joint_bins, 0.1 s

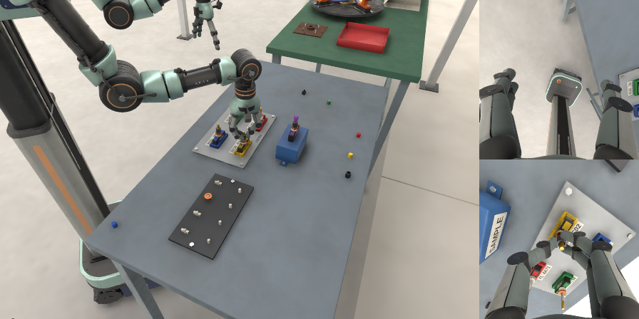R joints 13 -1 81 -1 -95 -169, 492 -232 890, 0 0 -100, -98 19 0, 2, tips 0 -10 145, 12 10 146, -12 9 146. L joints 19 4 93 4 -111 109, 509 259 994, 0 0 -100, 31 -95 0, 126, tips 0 75 145, 12 -74 147, -12 -74 147. Torso joints 885. Base. Camera 231 -929 1512, 23 67 -70, 94 -33 0

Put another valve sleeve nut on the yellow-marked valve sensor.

128 128 128 129 128 169 0 128 129 128 128 128 128 128 128 128 128 128 128 128 128 128 255 128 128 128 128 128 128 128 128 128 128 128 128 128
